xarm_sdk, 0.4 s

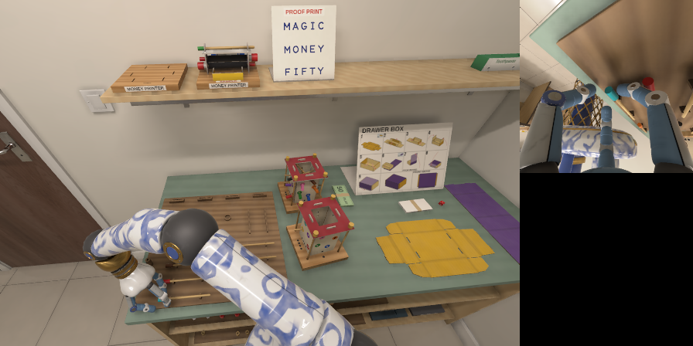R 255 440 830, -25 -38 -89, 62 -77 15, 37, tips 0 -26 146, 23 13 147, -23 14 147. Base. Head -2 43. Camera 23 149 1564, 73 -2 -68, -3 -100 0
arm.set_servo_cartesian([254.6, 439.8, 830.0, 170.2, 25.2, 34.3])
arm.set_gripper_position(219)
arm.move_thumb(0.0, -26.1, 146.5)
arm.move_index(22.6, 13.4, 146.6)
arm.move_middle(-22.8, 13.6, 147.0)
base.move(0.0, 0.0, 0.0)
head.move(-1.6, 43.2)

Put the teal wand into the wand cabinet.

arm.set_servo_cartesian([254.7, 440.0, 827.7, 170.2, 25.0, 34.4])
arm.set_gripper_position(197)
arm.move_thumb(0.0, -23.1, 146.5)
arm.move_index(21.3, 11.6, 147.0)
arm.move_middle(-19.8, 11.6, 147.0)
base.move(0.0, 0.1, 0.0)
head.move(-1.7, 43.1)
